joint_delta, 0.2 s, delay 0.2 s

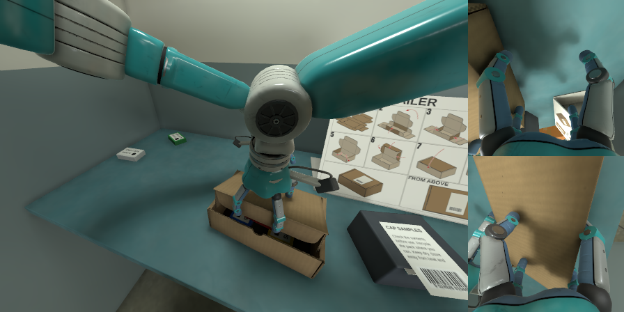R joints 86 8 -99 86 74 -66 -28, 380 49 880, 17 -1 -99, -61 79 -11, 101, tips 0 -59 125, 54 0 127, 0 55 127, -59 0 124. L joints 70 22 -88 60 90 -48 -92, 539 49 837, 12 -31 -94, 79 61 -10, 126, tips 0 69 123, 69 0 123, 0 -70 123, -69 0 123. Torso joints 530. Base. Head 21 35. Camera 157 31 1142, 77 29 -57, 35 -94 0

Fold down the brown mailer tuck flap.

R481501512467547502440525t500484497i524500494m500522494r482500497 L500500500500500500499501t500500500i500500500m500500500r500500501 B500500500 E500500
